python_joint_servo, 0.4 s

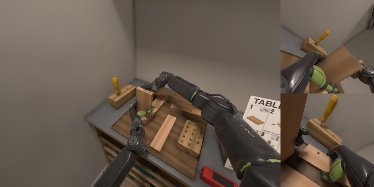R joints 73 29 -70 49 96 -54 -33, 671 -176 23, 1 11 -99, 71 70 8, 54, tips 16 16 124, 21 84 125, 4 85 126, -13 85 122, -28 77 109. L joints 20 -7 -50 90 122 43 -26, 542 -142 99, 64 -77 1, -77 -64 0, 86, tips 15 6 124, 22 -103 125, 4 -88 127, -12 -93 123, -29 -96 107. Torso joints 341. Base. Head -13 38. Camera 108 -20 522, 77 -17 -61, -22 -98 0
right.servo_j([1.276, 0.498, -1.224, 0.862, 1.676, -0.937, -0.581])
right.gripper.move(0.054)
right.move_thumb(0.016, 0.016, 0.124)
right.move_index(0.021, 0.084, 0.125)
right.move_middle(0.004, 0.085, 0.126)
right.move_ring(-0.013, 0.085, 0.122)
right.move_little(-0.028, 0.077, 0.109)
left.servo_j([0.354, -0.120, -0.869, 1.578, 2.123, 0.747, -0.462])
left.gripper.move(0.086)
left.move_thumb(0.015, 0.006, 0.124)
left.move_index(0.022, -0.103, 0.125)
left.move_middle(0.004, -0.088, 0.127)
left.move_ring(-0.012, -0.093, 0.123)
left.move_little(-0.029, -0.096, 0.107)
torso.move(0.341)
base.move(0.000, 0.000, 0.000)
head.move(-0.222, 0.659)

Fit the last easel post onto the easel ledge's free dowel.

right.servo_j([1.278, 0.499, -1.226, 0.863, 1.673, -0.939, -0.573])
right.gripper.move(0.070)
right.move_thumb(0.015, 0.005, 0.124)
right.move_index(0.021, 0.093, 0.126)
right.move_middle(0.004, 0.094, 0.126)
right.move_ring(-0.013, 0.093, 0.122)
right.move_little(-0.028, 0.088, 0.109)
left.servo_j([0.355, -0.121, -0.869, 1.576, 2.124, 0.750, -0.465])
left.gripper.move(0.071)
left.move_thumb(0.014, -0.048, 0.121)
left.move_index(0.022, -0.080, 0.129)
left.move_middle(0.004, -0.076, 0.125)
left.move_ring(-0.012, -0.085, 0.123)
left.move_little(-0.029, -0.092, 0.109)
